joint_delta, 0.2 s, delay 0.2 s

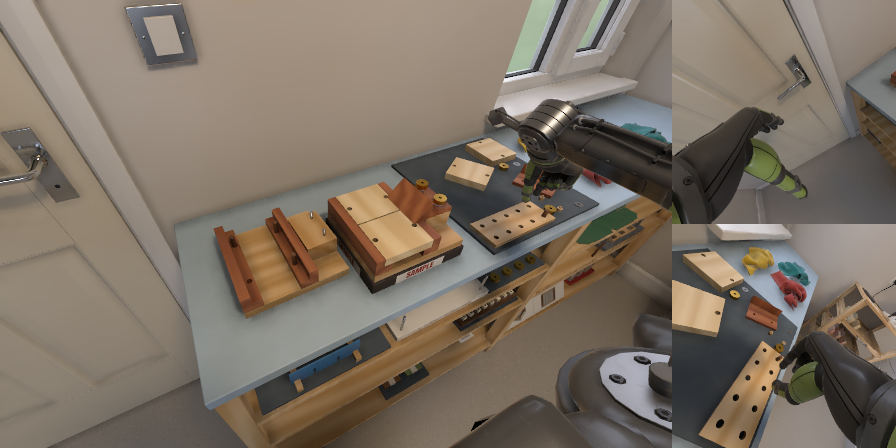R joints 59 90 -60 92 49 -89 89, 376 -662 105, -1 -6 -100, 6 -100 6, 10, tips 15 29 124, 15 64 125, 7 44 74, -10 40 66, -21 39 59. L joints 109 65 -73 102 83 -93 35, 479 329 318, 0 0 -100, -100 0 0, 96, tips 15 12 123, 21 -106 124, 4 -106 125, -13 -107 122, -28 -104 102. Torso joints 341. Base. Camera 95 -38 515, 65 -33 -69, -45 -89 0

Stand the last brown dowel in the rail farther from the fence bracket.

R479454496325477535509501t500501500i500500500m500500500r500500500l500500500 Lt500499500 B500500500
